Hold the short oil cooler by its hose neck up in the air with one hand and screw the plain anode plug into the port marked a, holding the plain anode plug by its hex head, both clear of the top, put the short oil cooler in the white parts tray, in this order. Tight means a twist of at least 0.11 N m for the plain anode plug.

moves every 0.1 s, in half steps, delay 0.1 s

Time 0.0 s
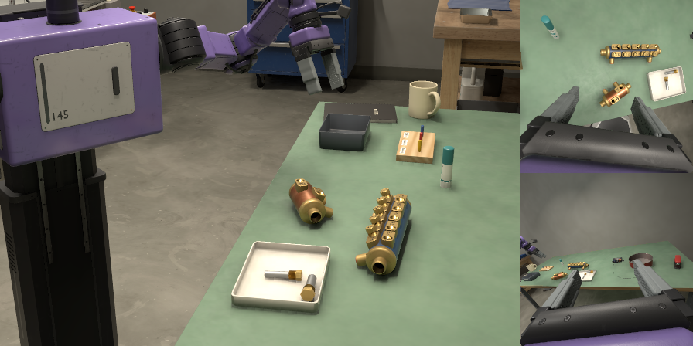C522 R373589486600507504504506400094e292605561 L532619657530590468447487416094e481617735

hold
R505502502498498501500 L500502500500498500500
R511506507494496500500 L500502500499496503500
R525512517487492500500 L500506500499492503500
R538518525482486502500 L503512501498486505500
R554526534475480502500 L503518501498480507500
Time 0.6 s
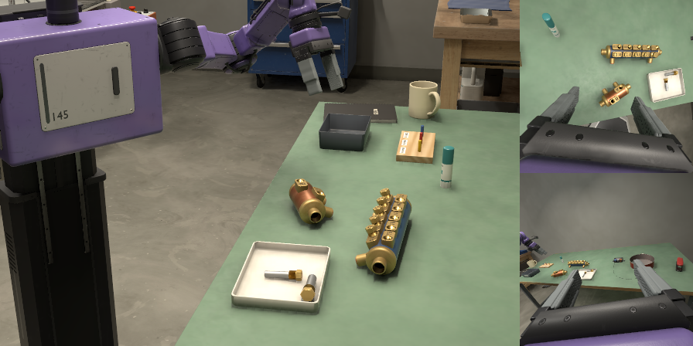C522 R376591488599508507507501400094e292605561 L532620657530590468450486414094e481616735

R564530539469476502500 L503522503497474510500
R570536544465474501500 L503524501495472510500
R570536546465474501500 L503526501495468510500
R571536548465474501500 L501526502496468512500
R571536548463472504500 L501528504494468513500
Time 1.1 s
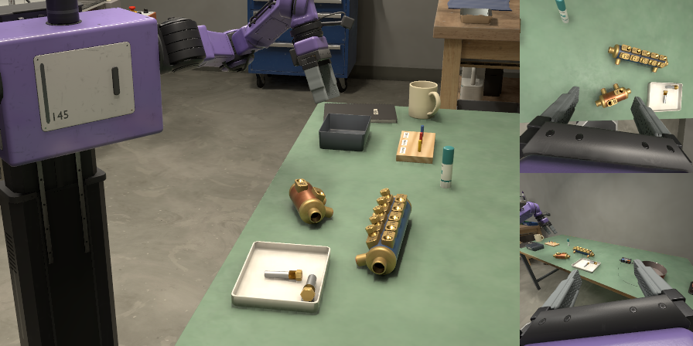C522 R391598498596513524526476407094e294603557 L533625658529591472472480406094e479615736

R570538546463472504500 L501526504494468513500
R572538543463472504500 L501528502495466510500
R572538543465474501500 L499526503495468510500
R570538546465474501460 L498528501496468512460
R568538544465474501460 L499526503494468513460
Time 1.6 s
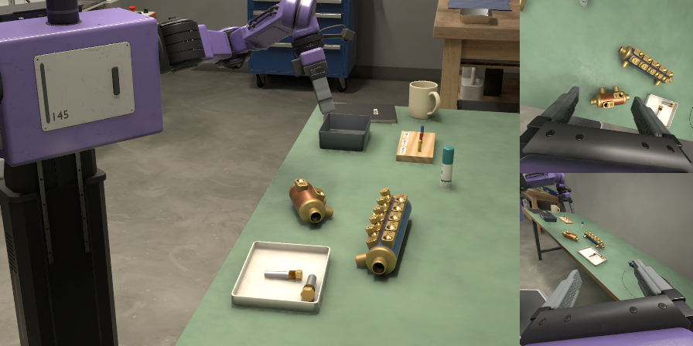C522 R407607509589524539546451426089e300598549 L533631658528593475499475403094e478614737

R568538544463474504460 L499526503496468512460
R570538544465474503476 L499526503496468512476
R570540544463474502500 L496526501496468512500
R569540542463474502500 L496528501495466510500
R569538542463474502500 L494528502493466511500
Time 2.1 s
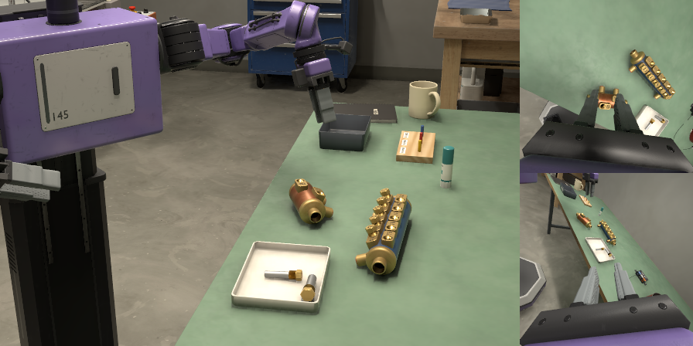C522 R423616519579538548560434454030e309592540 L533637659524595478526472408030e477611738

R569538542465474503500 L494528502496468512500
R569538540465474501500 L494526502494468513500
R570538539465474501500e565482467 L494526502496468512500
R570538539463474502500 L492526503496468512500
R569538540463474502500 L491526503496468512500
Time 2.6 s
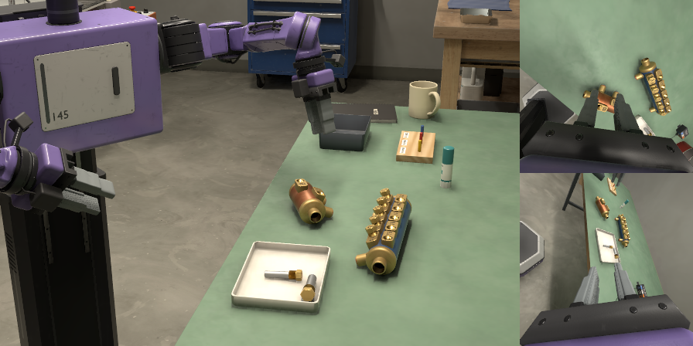C522 R439625529567553551567427488030e323586532 L531644659521596480552472420030e476610739

R568538538463474502500 L490526501493468511500
R568538538465474501500 L490528501493466511500e494500500
R570538538463474502500 L490526501496466512500e495500504
R570538538463474502500 L490526501496468512500
R570538538463476502500 L488526502496468512500
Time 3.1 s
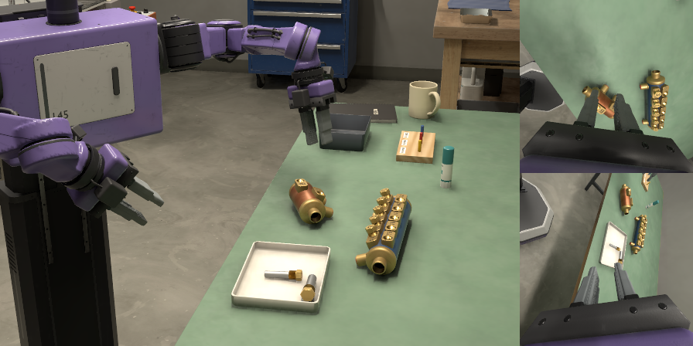C522 R455634538556569547567430525030e341581527 L529650659517597481574475438030e474609739

R569538536465476501500e590484499 L486528503494468513500
R569538536465474501500e592488503 L484526501494468513500
R569540536463474502500e594490508 L485526501494468513500
R571542535463474502500 L485526501496468512500
R570544533463474502500 L485528501496468512500
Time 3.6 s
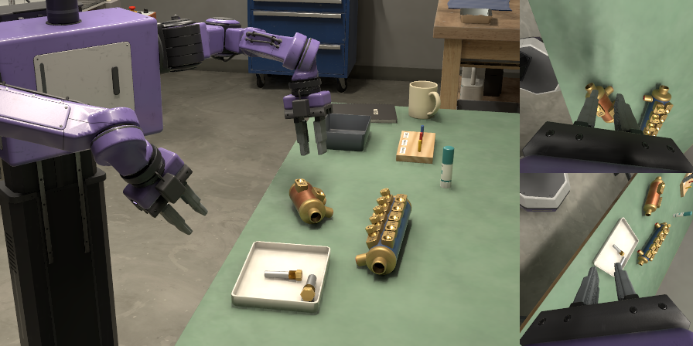C522 R471643547545582536559442557030e363578527 L526656660512597480590481460030e473608740

R570544533463474502500 L484526501496468512500
R570544533463476502500 L484526501495466510500
R570544533462476500500 L484526501495466510500
R572544532462474500500e594506546 L481526500494468513500
R572544532463474502500 L481526500494468513500
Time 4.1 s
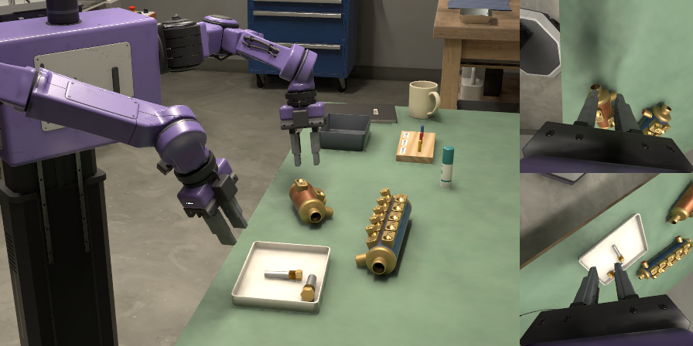C522 R488654555538590519544464582030e386575535 L522663660509597479598488486030e471607741

R572544532465474501500 L481526500496468512500
R572542532463476502500 L484524501495470510500e487508500
R567540530465476501500 L484522501495472510500
R562534527468478500500 L487518500494476508500
R549526519475482500500 L489514499498482507500
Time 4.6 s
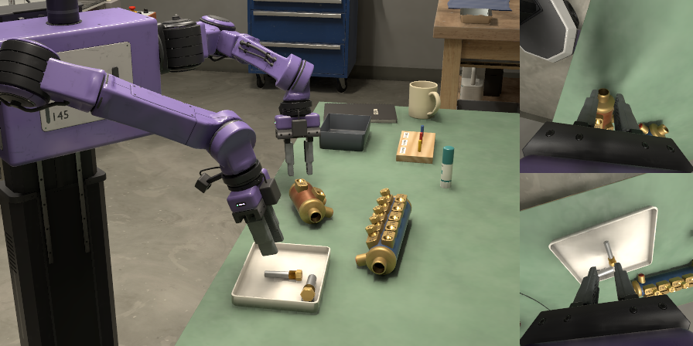C522 R504664563534594501525490596030e407580549 L518668660505597477599497511030e468607741

R534518512483488499500 L491508499499488504500
R518510504489494498500 L496504499499494503500
hold
R502500499
hold
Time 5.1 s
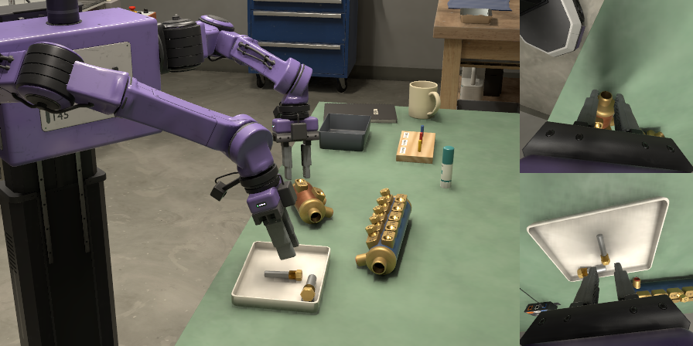C522 R510667566535593494518500598030e414583557 L517670660504597476598500518030e467607741

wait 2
R500502500
R502506499 L499506498
R504516499501502502500 L501516496
R509530497 L501530491
R515542495 L502538487
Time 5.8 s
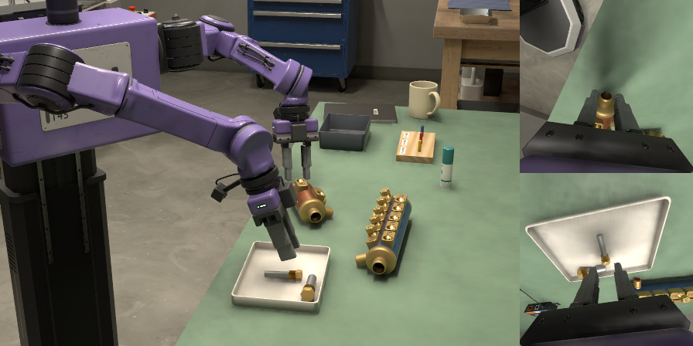C522 R510669566535593493518500598030e415584557 L517671660505597476598500518030e468608741

R517546494502500499500e514548510 L502540482502500499500
R518544496e512550511 L502538482
R511534496 L501528485
R508520497 L501516491
R502508499
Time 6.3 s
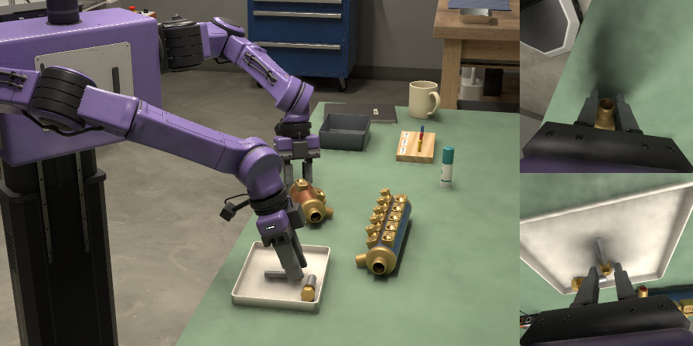C522 R514678565534594495519499598030e418594560 L518680656504597477598500518030e474609740

L499500498
R500500500
R499500498500500500470 L499500498500500500470
R500500500
R500500500
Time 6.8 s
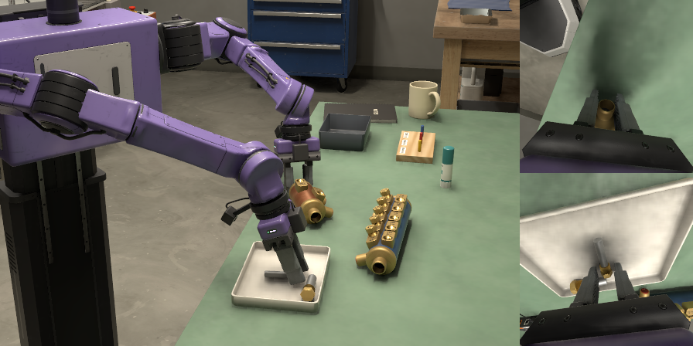C522 R514679565535594494519499598022e418595561 L518680656505597477598500518024e475609739

hold
hold
hold
R498490501 L500498500
R496480499502500499500 L502494499
R493464498502498495500 L503484497
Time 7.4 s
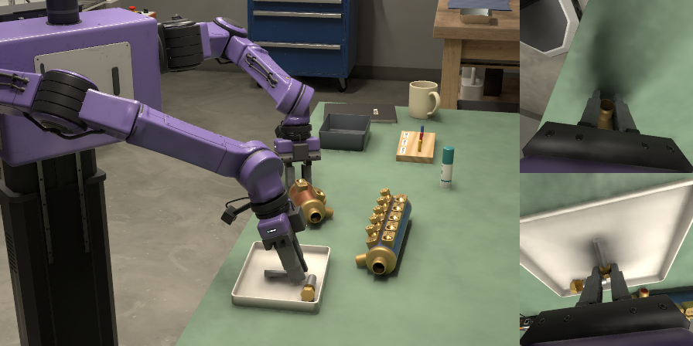C522 R514679565535594494518499598019e418595561 L518680656504597477598500518024e475609739

R490450497503494490500 L504476494
R488438496507490483500 L505468484497504497500
R485434494511486475500e448456441 L506464475494508496500
R483434493512482468500e436472429 L507458459494512494500
R485436493513480464500e427484428 L505460447496514493500
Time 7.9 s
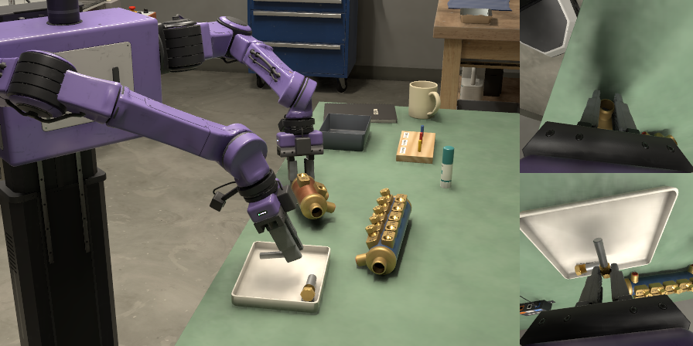C522 R512666564546589501511493599019e412586553 L520675653505597477599499515024e478608738

R485436493514478461500e424496431 L503466434495518491500
R485438493514478461500 L500472424494522489500
R482438491515478463500 L498474418492524488500
R482438491515478463500 L494474415492524488500
R482436491517478463500 L490474415492524488500
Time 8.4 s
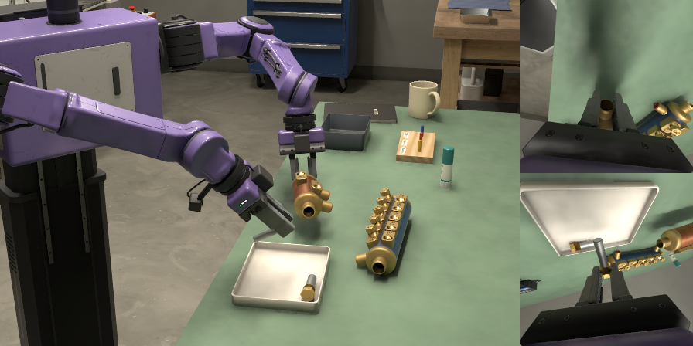C522 R509652562568571520490481598019e395585537 L520669636508596474600492499024e492607732

R482436491516478461500 L486474414492524488500
R480436492514478461500 L484474415492526488500
R480440492514478461500 L482476415492526488500
R478444493514478461500 L480476416492526488500
R478452491514478461500 L478476417492524488500
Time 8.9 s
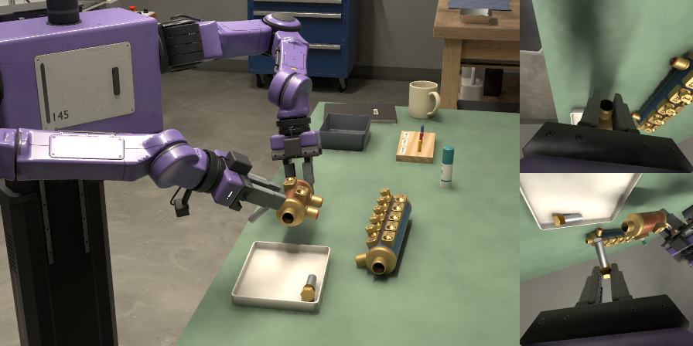C522 R505637560580545540467476591019e379601528 L517664617511595470596482479024e508602718

R478460491514478461500 L476474417492524488500
R476468491516478461500 L475474415492524488500
R477472493516478461500 L474474416492524490500
R476474491516478461500 L474476418492524490500
R476474491516478461500e507578540 L472476419492524490500
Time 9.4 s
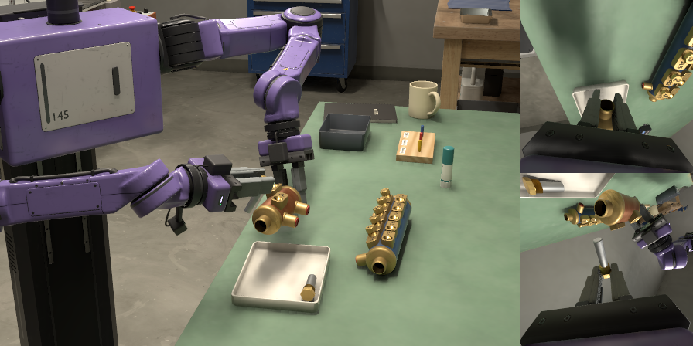C522 R499629558580515558446480581019e371624531 L512660597513593465588473462024e520595700

R474474492514478461500 L472476419492524490500
R472474493514478461500 L474474422492524490500
R472474493514478461500 L476476430493522492500
R474478492513480464500 L481480443494518494500
R479480494511482469500e524506515 L485482455492512496500
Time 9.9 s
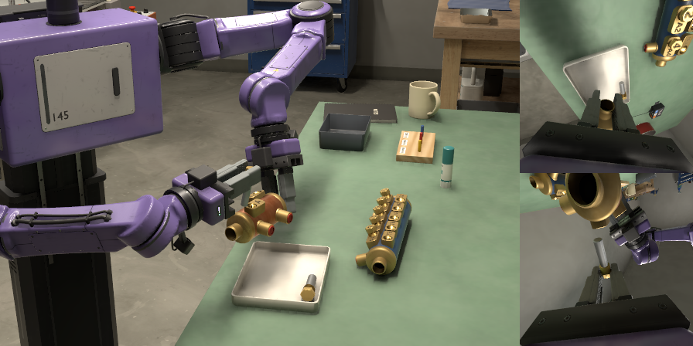C522 R493623555569484571428490568019e374637539 L507656580514591460577465447024e525589681

R484486497509488478500e518496504 L489486468493508498500
R489490499506492485500e513492500 L493488479495506498500
R494494500504496492500e506496500 L496492489
hold
hold
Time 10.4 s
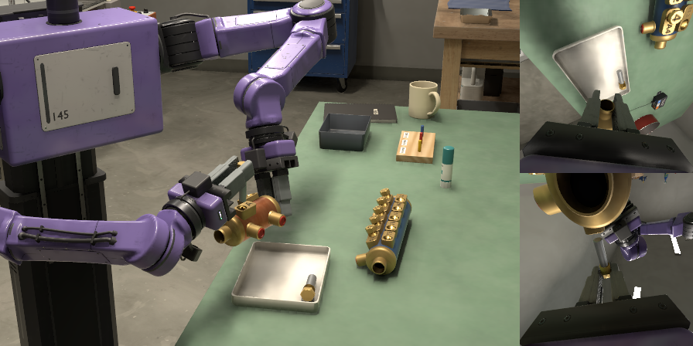C522 R490621554560471574422497562019e378638541 L505654574515590458573462443024e525586673

L498496501495500504500
hold
hold
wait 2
R498498501 L496494501496500501500
R496498501
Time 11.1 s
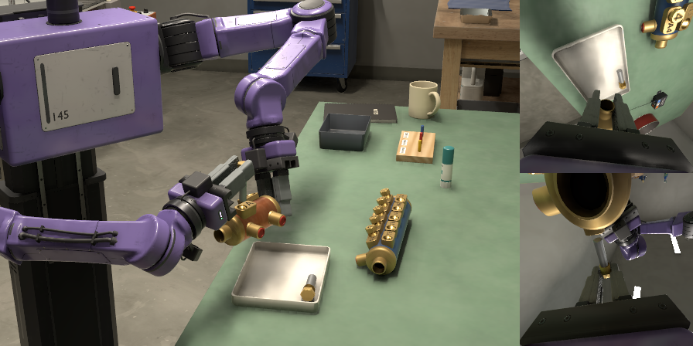C522 R491621554560471574422497562019e378638541 L505654573514589457573462444024e525587674

hold
hold
hold
R499500503
R499504503
R497512503
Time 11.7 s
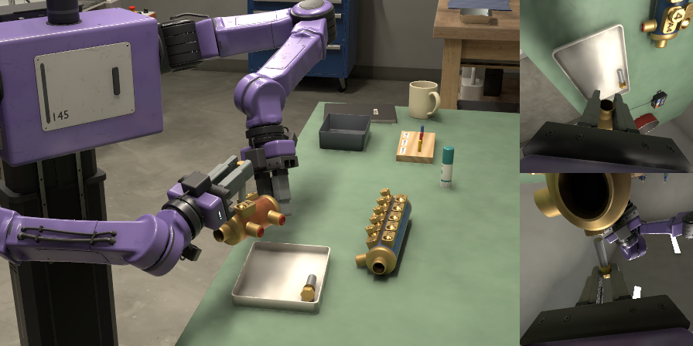C522 R490621554560471574422497562019e377638541 L505654574514589457573462444024e525587674

R496518501
R496524501
R498530501
R498536501
R498540501
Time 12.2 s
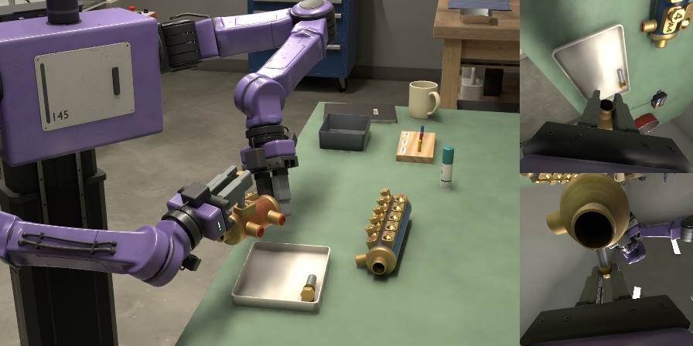C522 R490626555560471574422497562019e377639542 L505654574514589457573462444024e525587674

R496538501
R497534503
R499522503
R499514503497498499511
hold
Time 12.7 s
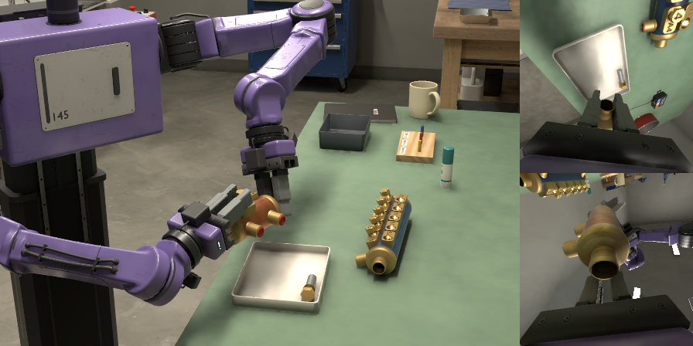C522 R490634555560471574422497562019e378641544 L505654574514589457573462444024e525587674

hold
R498500501500500500500
hold
R498498501494500506500
R501498502487500511500
R501498502477500518500
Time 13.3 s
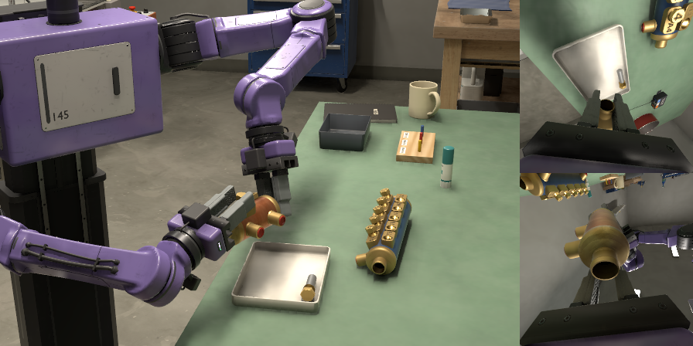C522 R490634555560474576421498562030e379641543 L505654574514589457573462444024e525587674

R501500502470500523500e483466470
R498500501467500528500
R498500501465498529500
R498500501465498529500
R498500501463498529500
